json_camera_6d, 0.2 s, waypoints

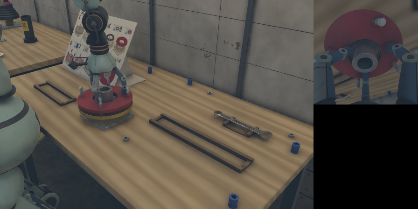R -179 -41 1015, 2 85 52, 27 -50 82, 92, tips 0 -44 146, 50 29 147, -53 30 147. Base. Camera 544, 0 -88 -48
{"arm": {"position": [-0.179, -0.041, 1.015], "rotation": [-0.963, -0.123, 0.240, 0.269, -0.505, 0.821], "gripper": 0.092, "thumb": [0.000, -0.044, 0.146], "index": [0.050, 0.029, 0.147], "middle": [-0.053, 0.030, 0.147]}, "base": [0.000, 0.000, 0.000]}

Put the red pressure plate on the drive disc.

{"arm": {"position": [-0.181, -0.038, 1.013], "rotation": [-0.963, -0.126, 0.238, 0.269, -0.505, 0.820], "gripper": 0.105, "thumb": [0.000, -0.067, 0.146], "index": [0.051, 0.029, 0.147], "middle": [-0.051, 0.030, 0.147]}, "base": [0.000, 0.000, 0.000]}
